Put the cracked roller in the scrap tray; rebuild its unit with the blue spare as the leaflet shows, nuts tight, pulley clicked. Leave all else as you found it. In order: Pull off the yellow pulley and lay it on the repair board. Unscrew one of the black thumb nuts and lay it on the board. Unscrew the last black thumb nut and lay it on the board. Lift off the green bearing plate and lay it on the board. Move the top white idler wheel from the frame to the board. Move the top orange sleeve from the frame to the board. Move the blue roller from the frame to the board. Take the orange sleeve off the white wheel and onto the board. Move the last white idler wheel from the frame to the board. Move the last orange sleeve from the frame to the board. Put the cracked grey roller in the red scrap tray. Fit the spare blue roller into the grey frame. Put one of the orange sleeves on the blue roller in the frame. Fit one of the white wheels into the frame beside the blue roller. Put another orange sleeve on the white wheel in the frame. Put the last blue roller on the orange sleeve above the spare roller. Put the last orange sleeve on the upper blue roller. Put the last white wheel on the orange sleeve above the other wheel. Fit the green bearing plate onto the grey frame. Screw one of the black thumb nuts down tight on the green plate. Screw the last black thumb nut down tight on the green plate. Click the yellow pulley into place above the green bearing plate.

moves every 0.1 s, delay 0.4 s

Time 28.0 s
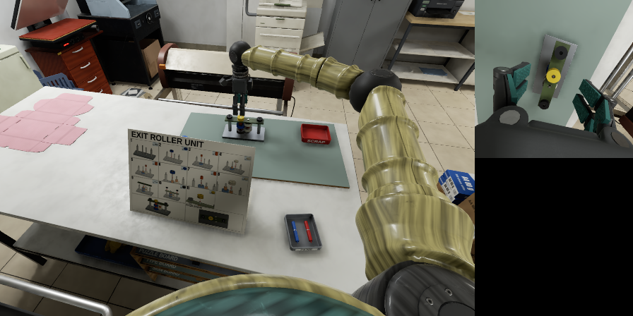C546 R503645463501600500515500599075e585578376 E476546

hold
R500500500
hold
hold
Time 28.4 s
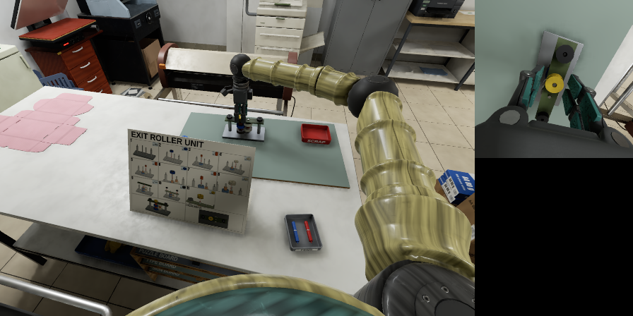C546 R503655462501600500515500599047e585581376 E476546

R499499499500500500460
R499499499500500500460
R499499499500500500460
hold
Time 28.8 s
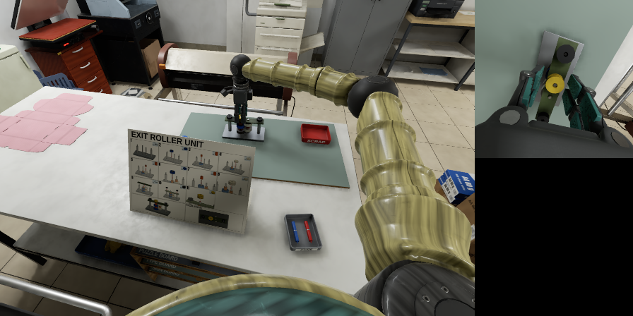C546 R503655463501600500515500599047e585581376 E476546

R500497498
R499488498
R499479495
R498478480
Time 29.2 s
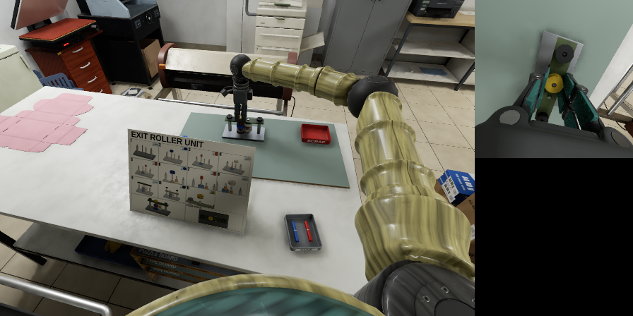C546 R503655463501600500516500599027e585581376 E476546

R497482464e524495492
R496492453e527498490
R496502450e526501489
R497520458e519507492
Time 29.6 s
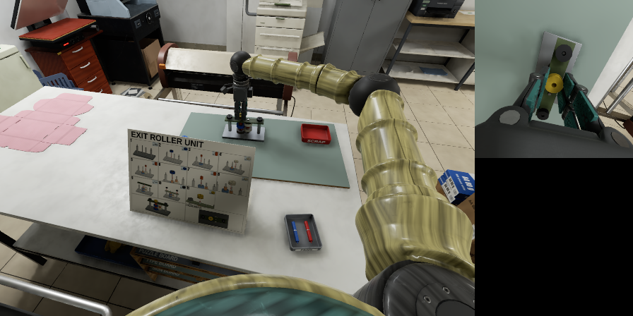C546 R503651462501600500516500599027e586579376 E476546

R497537470e509515496
R498547485
R499548496
R499541498
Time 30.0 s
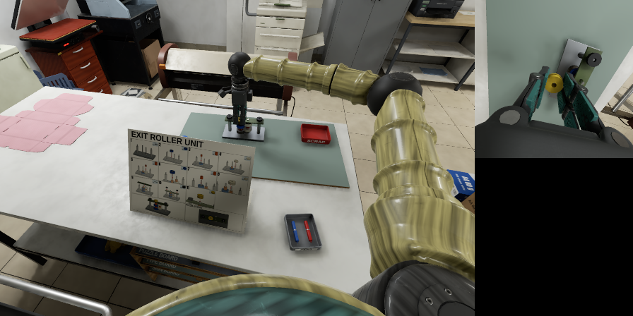C546 R501647444500600501515499599027e597578372 E476546

R499529499
R500518499
R500512499
R500506499
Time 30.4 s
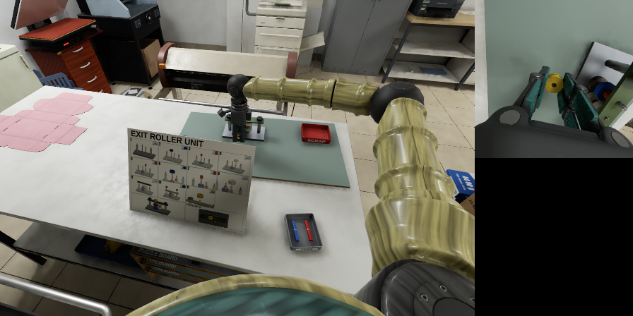C546 R501665436501600500515500599027e598584371 E476546

hold
hold
R500500500500500500516
hold
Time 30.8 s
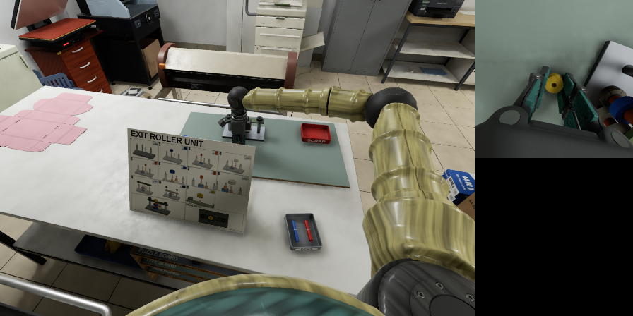C546 R501674436501600500515500599027e597587371 E476546

hold
R499499499
R499495499
R499488499
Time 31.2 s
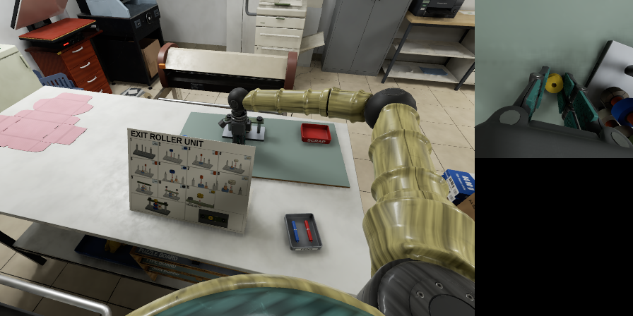C546 R501675436501600500515500599030e597587371 E476546

R499480500500508500500e504497498
R499474501500522500500
R499471502500532500500
R498470503500536500500
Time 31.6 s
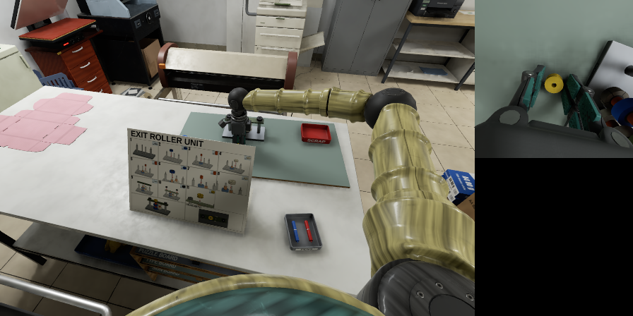C546 R501674436501600500515500599043e597587371 E476546

R497471506500537500500
R496474508500537500500
R495477512500537500500e493494503
R494480515500537500500e489495505
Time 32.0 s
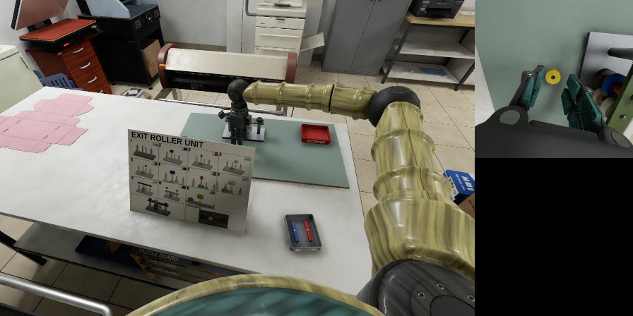C546 R500665437500600500543500590043e598585371 E476546

R493485518500537499500e485497506
R490489522500537499500
R488492527500538500500
R488497530501538500500
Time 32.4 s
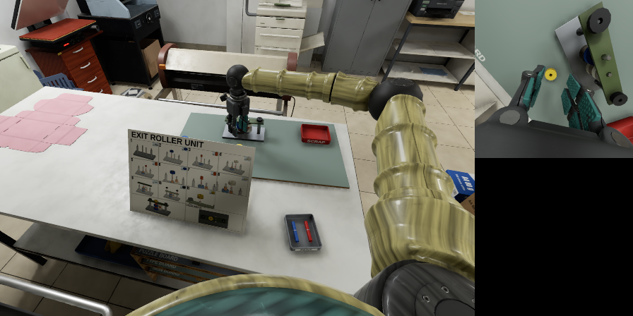C546 R499654441500600500585500553043e597581372 E476546

R488499531501536500500
R488499530501533500500
R490500524501526500500
R493503515501517500500
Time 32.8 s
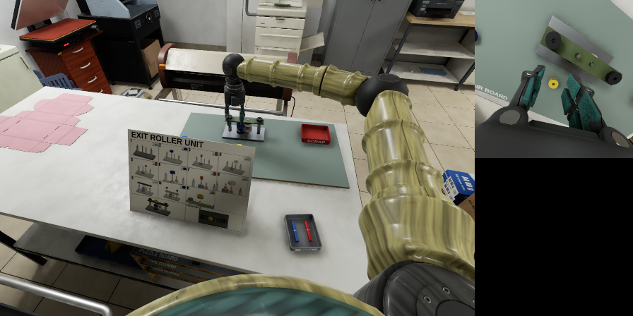C546 R495648451500600499600500499043e588579375 E476546

R497504507501509499500
R499503502
R500502500
hold
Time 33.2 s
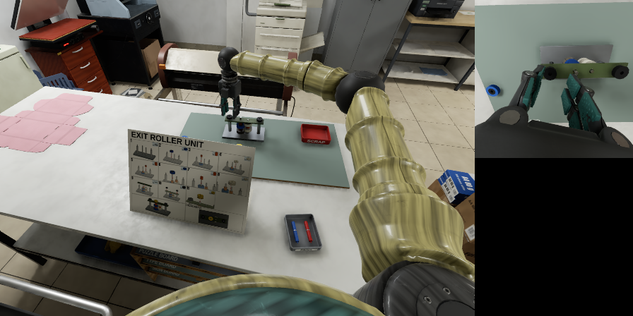C546 R491648463500600499587500452043e576579379 E476546

hold
R500499499
hold
hold
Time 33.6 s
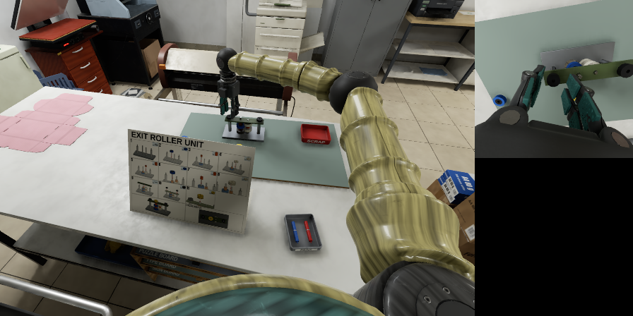C546 R490650465501600500583499445043e573580380 E476546

R499505499
R499510499500500501500
R499511499e499509501
R500508500e500507500
Re500504500
hold
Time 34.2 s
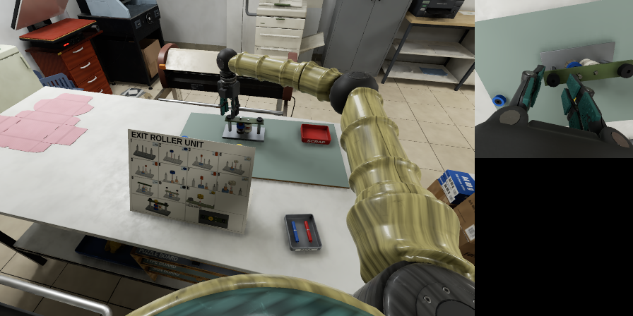C546 R490651465501600500583499445043e574580380 E476546

hold
hold
R499500499500500500460
R499500499500500500460
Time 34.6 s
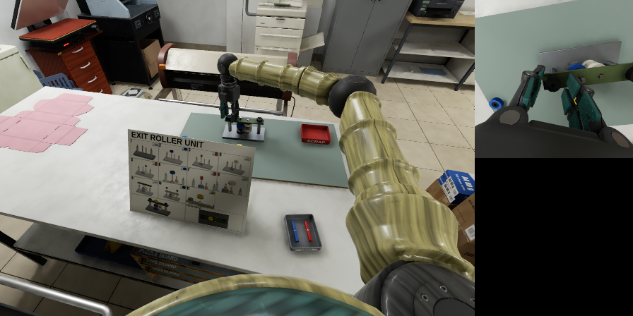C546 R490655465500600500583500445043e574583379 E476546

R500499499500500500460
hold
R500499500500497499500
R500499500500479499500
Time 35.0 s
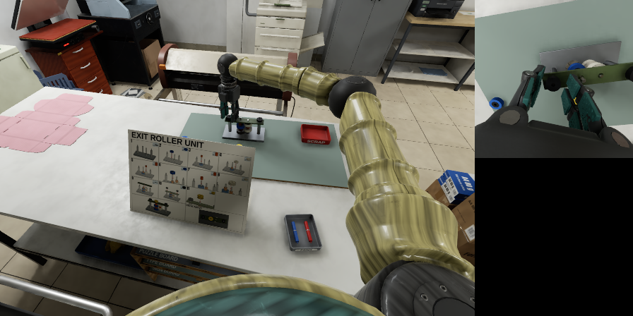C546 R490655465500600500583500445040e574583379 E476546

R500499500500460500500
R500499500500452500500
R500499500500450500500
R500499500500450500500e500502500
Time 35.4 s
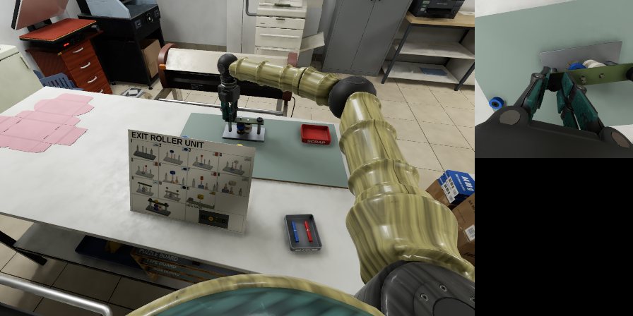C546 R490655465500600500584500446024e574583379 E476546

R500499500500450500500
R500499500500450500500
R500499500500450500500
R500499500500450500500
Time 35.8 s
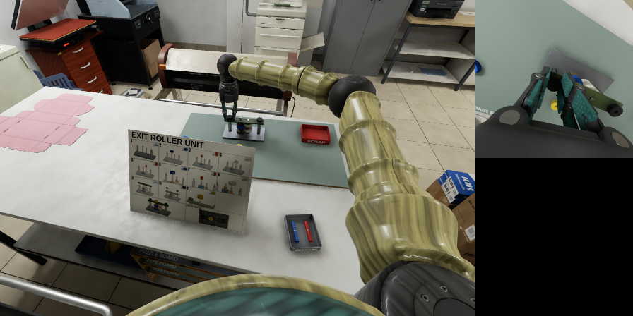C546 R490655465500600500599500510023e573583380 E476546

R500499500500450500500e500503500
R500499500500450500500
R500499500500450500500
R500499500500450500500
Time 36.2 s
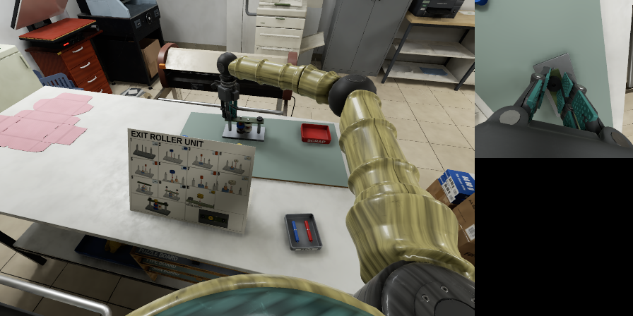C546 R490654465500600500565500576023e573582380 E476546

R500499500500450500500
R500499500500450500500e500502500
R500499500500450500500
R500499500500450500500
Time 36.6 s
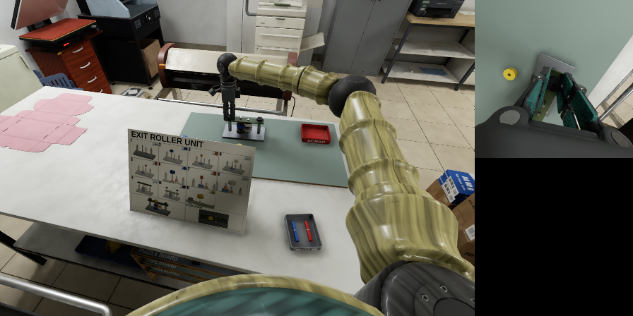C546 R490654465500600500495500600023e573583379 E476546

R500498500500450500500
R500498500500450500500
R500498500500450500500e500503500
R500498500500451500500
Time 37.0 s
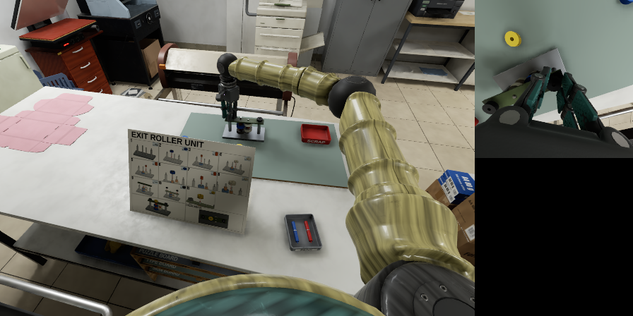C546 R490655465500600500427500569023e574583379 E476546

R500498500500454500500
R500498500500471500500
R500498500500490500500
hold
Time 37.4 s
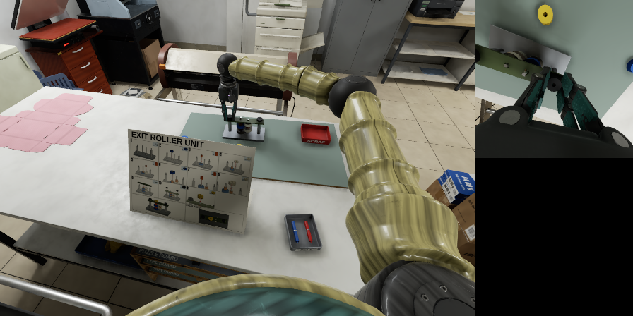C546 R490655465500600500400500499023e574583379 E476546

hold
R500498500500500500511
hold
R500499499
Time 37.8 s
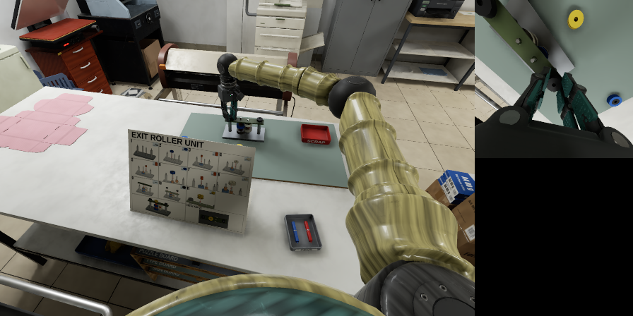C546 R490655465500600500410500456023e574583379 E476546

hold
R499500499500512500500
R499500499500533500500
R500499499500547500500
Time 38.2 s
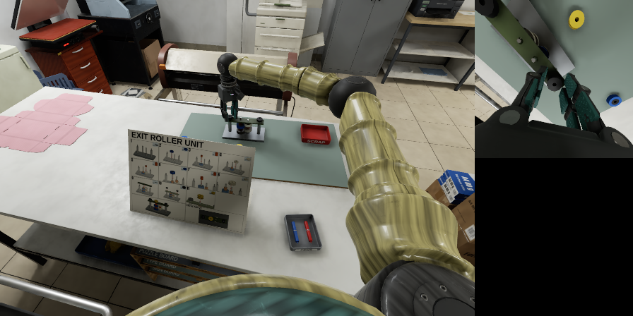C546 R490654465500600500410500456035e574583379 E476546

R500499500500551500500e500501500
R500499500500552500500
R499500499500552500500
R499499499500551500500e500502500
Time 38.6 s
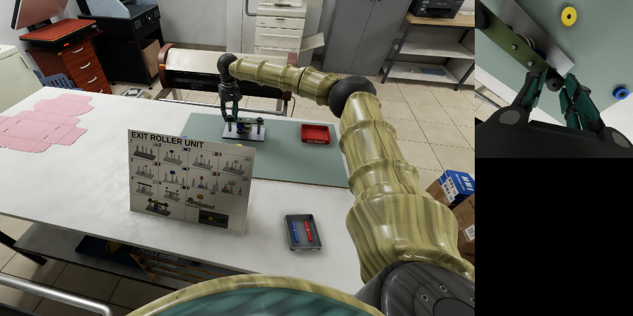C546 R490655465500600500402500478035e574583379 E476546

R499500499500551500500
R500500500500552500500
R500499500500552500500
R500499499500551500500
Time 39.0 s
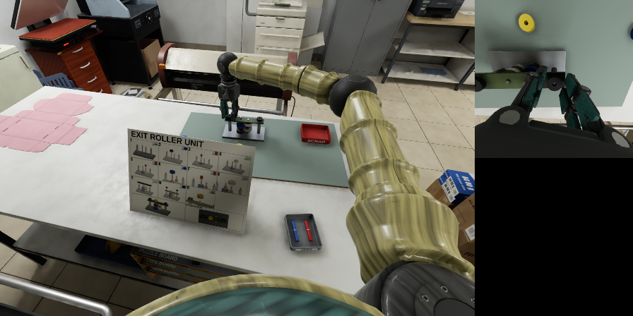C546 R490654465500600500415500553035e574582379 E476546

R499499499500551500500e500500500
R499499499500552500500
R500500499500552500500
R500500500500551500500e500502500
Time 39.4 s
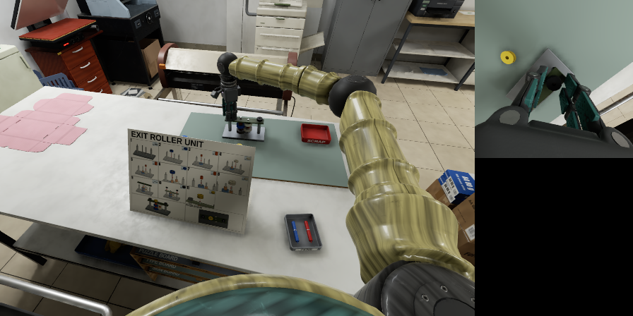C546 R490654465500600500478500598035e574582379 E476546

R500500499500551500500
R499500499500552500500
R499499500500552500500
R499499500500551500500e501501499
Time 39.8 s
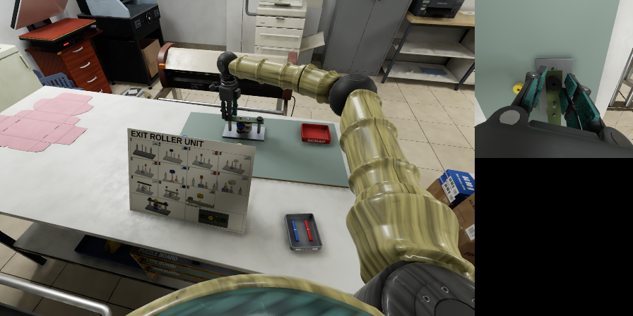C546 R490653465500600500553500585035e574581379 E476546

R500499499500551500500
R500500499500552499500
R500499500500552499500
R499499499500551500500e499502501
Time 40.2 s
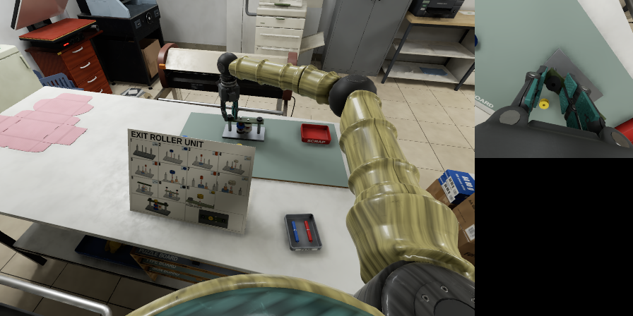C546 R490654465500600500598500522035e573582379 E476546

R499499499500551500500
R500500499500552500500
R500499500500552500500
R499500499500540500500
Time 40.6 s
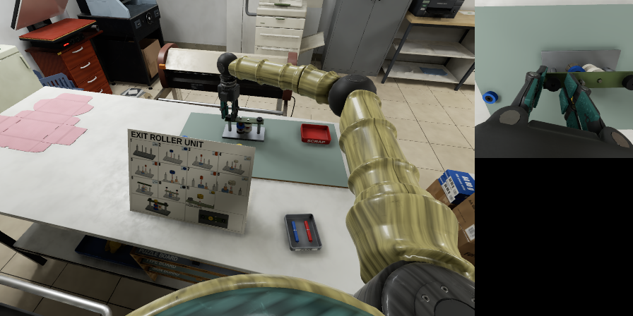C546 R490654465500600500585500447035e573582379 E476546

R499499499500519500500
hold
hold
hold
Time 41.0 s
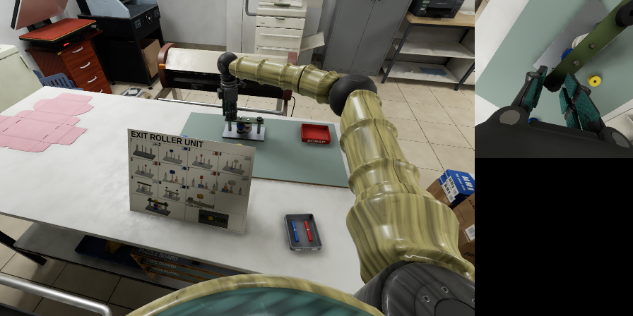C546 R490654465500600500522500402035e573581379 E476546

hold
R499500500500500500465
hold
hold
R500499499
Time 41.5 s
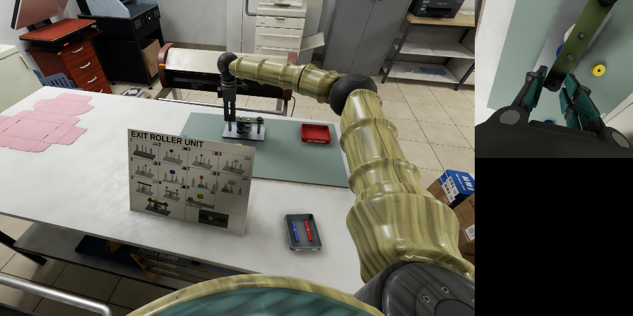C546 R490654465500600500505500400035e574581379 E476546

R500499499501496499500
R500499499501478500500e500503501
R500499499500459500500
R500499499500450500500
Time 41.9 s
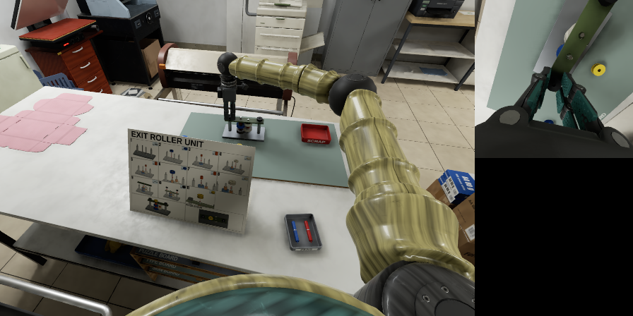C546 R490654465500600499505499400022e573581380 E476546

R500499499500448500500
R500499499500448500500e502502499
R500499499500448500500
R500499499500449500500
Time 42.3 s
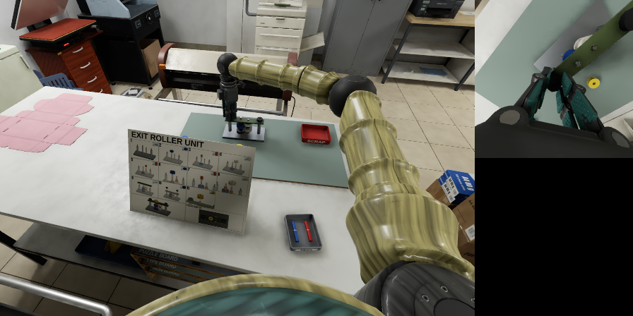C546 R490654465500600500546500411022e574582379 E476546

R500499499500449500500
R500499499500448500500
R500499499500448500500e500503500
R500499499500448500500
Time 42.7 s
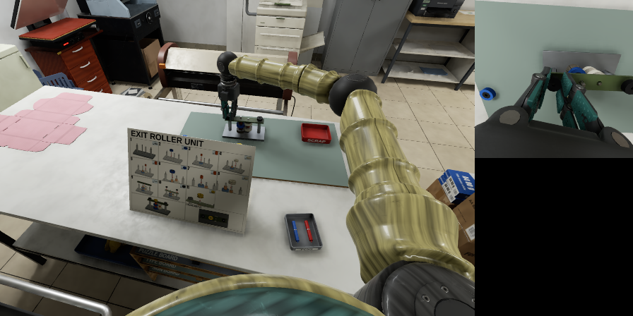C546 R490653465500600500595500470022e574582379 E476546

R501499499500448500500
R501499499500449500500
R501499499500449500500
R501499499500448500500e501503500
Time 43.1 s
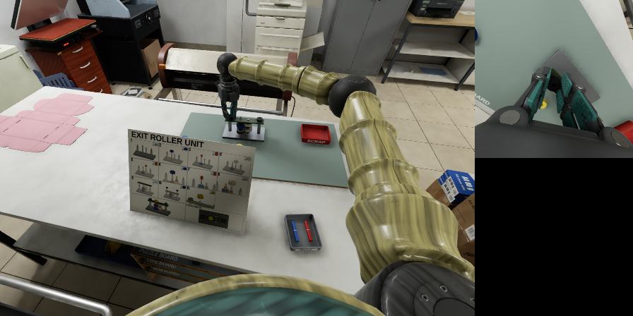C546 R490655465500600500589500546022e574583379 E476546

R501499499500448500500
R501499499500448500500
R501499499500448500500
R501499500500449500500
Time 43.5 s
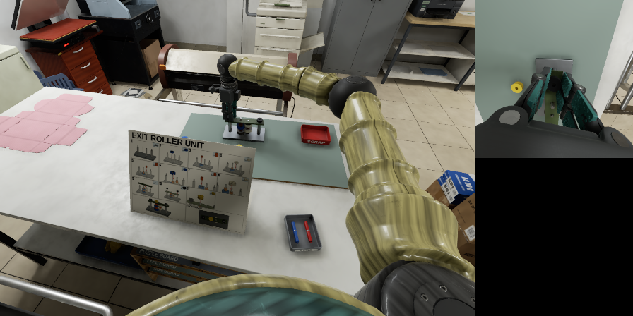C546 R490655465500600500530500595022e574583379 E476546

R500499500500449499500e500502499
R500499500500448499500
R501499500500448500500
R501499500500448500500
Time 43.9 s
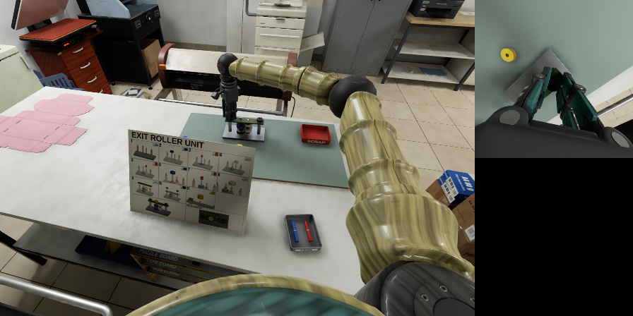C546 R490654465500600500453500588022e574583379 E476546

R501499500500448500500
R500499500500449500500e499501500
R500499500500452500500
R500499500500470500500
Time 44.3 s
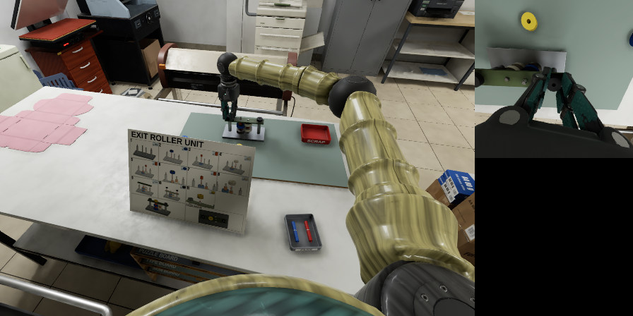C546 R490654465500600500404500529022e574583379 E476546

R500499500500490500500
hold
hold
R500499500501500500513
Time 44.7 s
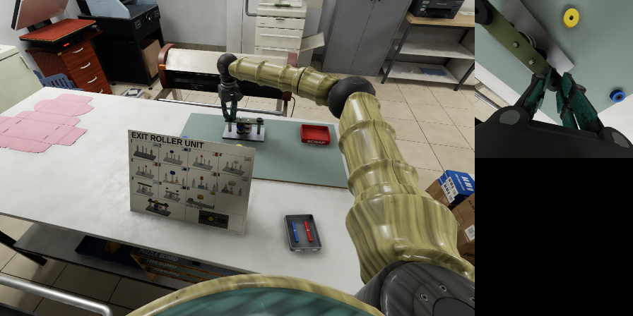C546 R490655465500600499409500459022e573583379 E476546

hold
R500499499500500500500
hold
R499499499500512500500
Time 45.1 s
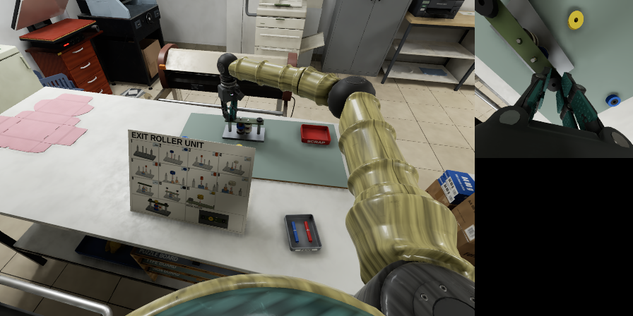C546 R490655465500600500410500456022e573583379 E476546

R499499500500533500500
R500499500500547500500e500502500
R500499499500551500500
R500500499500551500500
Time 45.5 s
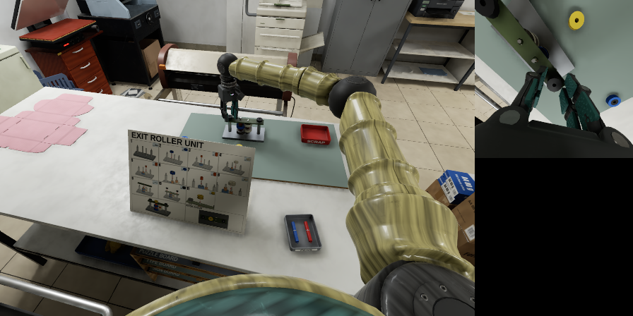C546 R490654465500600500409500458035e574583379 E476546

R499499500500551500500
R499500499500552500500e500501500
R499499499500552500500
R500500499500552500500
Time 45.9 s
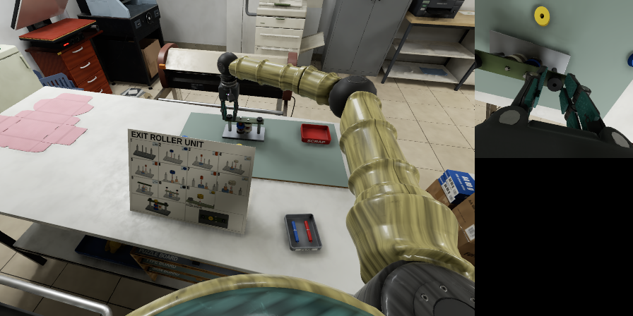C546 R490654465500600500403500525035e574583379 E476546

R500499500500551500500e501501499
R500500499500551500500
R499500499500552500500
R499499500500552500500
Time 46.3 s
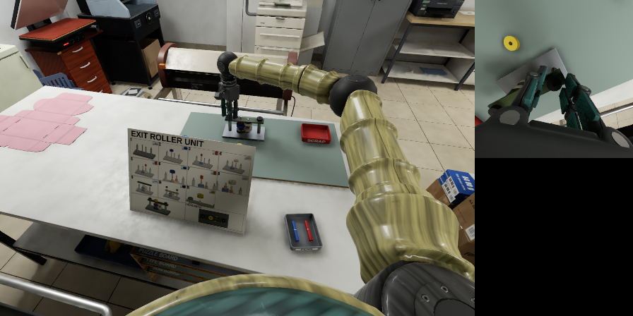C546 R490653465500600500450500586035e574582379 E476546

R499499500500551500500
R500499499500551500500e499502501
R500500499500552500500
R500500500500552500500
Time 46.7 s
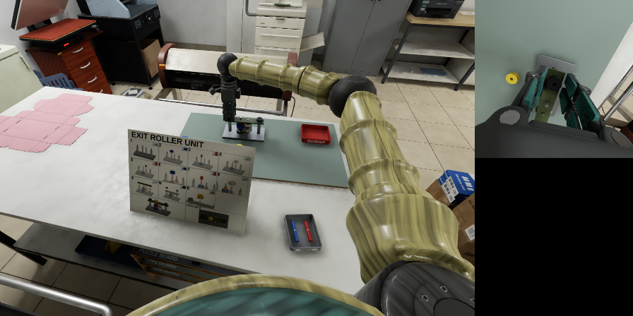C546 R490654465500600500526500597035e574583379 E476546

R500499499500551500500
R499499499500551500500e502501499
R499499499500552500500
R500499500500552499500
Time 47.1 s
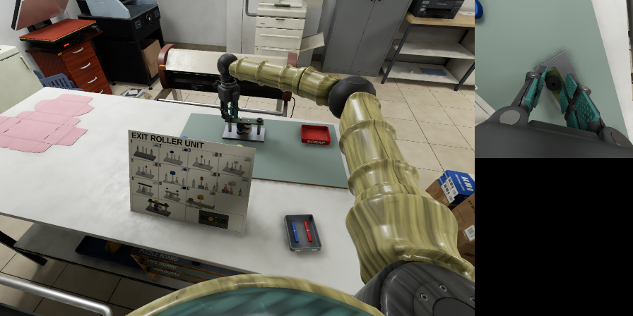C546 R490655465500600500586500550035e574583379 E476546

R499499500500551500500
R499500499500551500500e500502500
R500500499500552500500
R500500499500552500500
